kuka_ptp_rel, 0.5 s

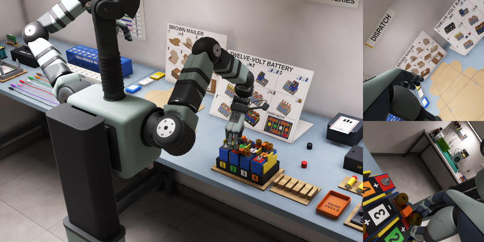R joints 129 -12 -11 92 -31 -73 -166, 420 -198 128, 0 0 -100, -99 -17 0, 26, tips 12 20 105, 20 58 106, 5 59 105, -9 34 55. L joints 170 60 50 103 84 -19 -53, 434 359 401, 0 0 -100, -100 0 0, 81, tips 13 10 103, 18 -89 104, 3 -89 105, -11 -90 102. Torso joints 739. Base. Camera -822 -1018 1087, 66 57 -50, 63 -78 -6

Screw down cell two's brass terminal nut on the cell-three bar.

R: PTP_REL {A1 0.24, A2 14.25, A3 7.33, A4 0.39, A5 4.84, A6 1.20, A7 18.43}
R: GRIP(14.9)
R: SET_thumb({thumb_x -0.1, thumb_y 4.4, thumb_z -0.9})
R: SET_index({index_x 0.0, index_y -5.9, index_z 0.0})
R: SET_middle({middle_x 0.0, middle_y -3.7, middle_z 0.1})
L: PTP_REL {A1 -0.01, A2 -0.12, A3 0.07, A4 0.09, A5 -0.01, A6 -0.03, A7 0.17}
